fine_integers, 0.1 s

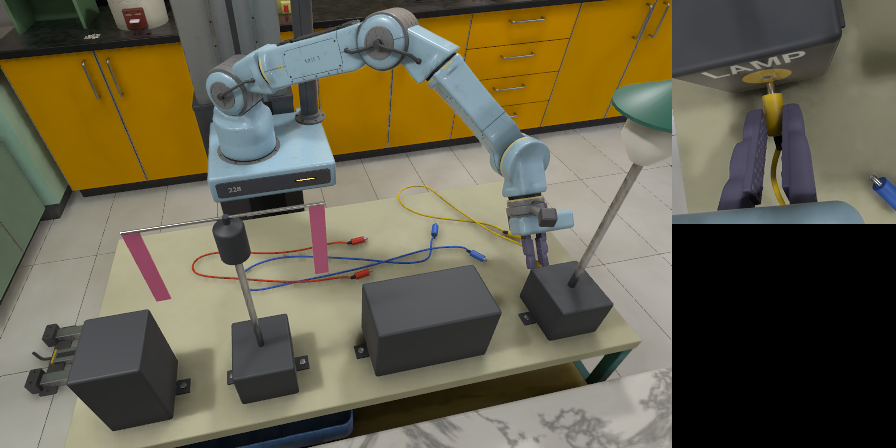R 616 501 47, 67 0 -74, -1 -100 0, 12. Base. Camera 1054 58 631, -72 12 -68, 20 98 -3
61570,50113,4679,29283,-112,11320,1217,0,0,0

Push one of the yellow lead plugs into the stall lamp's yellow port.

62220,50060,4799,29301,-116,11332,0,1,4,1
